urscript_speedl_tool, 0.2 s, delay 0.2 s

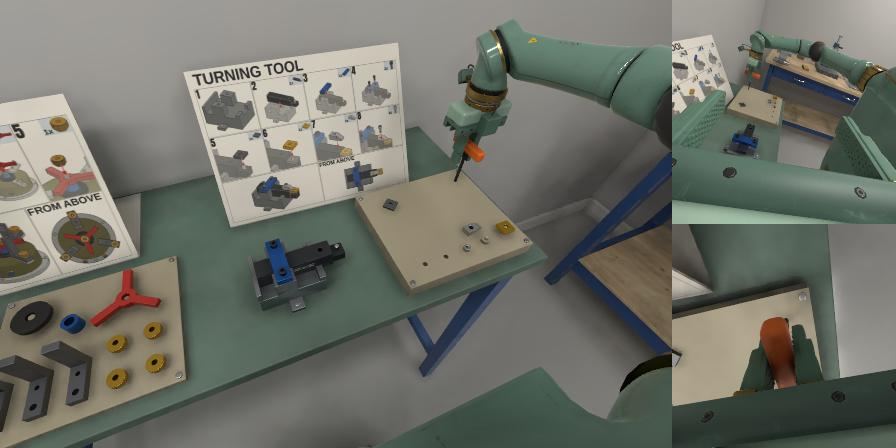R 270 420 547, 0 100 -1, 93 0 36, 17. L -334 133 154, 91 7 41, 41 -12 -90, 110. Base. Head -21 50. Camera 487, 0 76 64, 100 0 0

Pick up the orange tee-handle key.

speedl(in_tool([-0.002, -0.002, -0.104, 0.00, 0.00, 0.00]), a=5) # right
rq_move(255) # right
speedl(in_tool([0.000, 0.000, 0.000, 0.00, 0.00, 0.00]), a=5) # left
rq_move(0) # left
set_base([0.000, 0.000, 0.00])
set_head([0.00, 0.00])
